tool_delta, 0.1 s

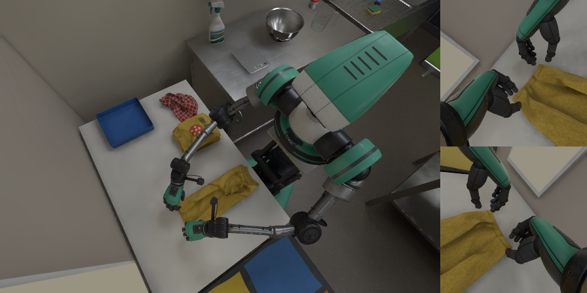R -136 1027 196, 8 99 -7, -42 -3 -91, 23, tips 16 28 125, 21 66 126, 4 66 126, -12 66 121, -28 69 109. L -63 1027 95, -3 99 10, 99 2 10, 23, tips 15 -28 124, 21 -66 126, 4 -66 125, -12 -66 122, -28 -68 109. Base. Camera 1916, 5 90 43, 100 -5 0

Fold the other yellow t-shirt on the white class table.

R500499501500500501500t500500500i500500500m500500500r500500500l500499500 L498495502501500499500t500500500i500500500m500499500r500500500l499500500 B500500500
